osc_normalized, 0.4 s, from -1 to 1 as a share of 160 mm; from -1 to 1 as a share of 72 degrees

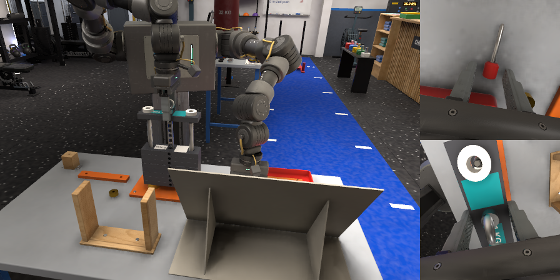R 522 -50 276, 0 0 -100, 93 -36 0, 50. L 630 170 21, 10 -4 -99, -39 -92 0, 39. Base. Camera 1349 -108 591, -88 19 -44, 21 98 1

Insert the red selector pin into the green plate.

[0.000, -0.001, -0.173, 0.000, 0.000, 0.000, 0.28, -0.003, 0.001, -0.009, 0.000, -0.005, 0.000, 0.73, 0.000, 0.000, 0.000]
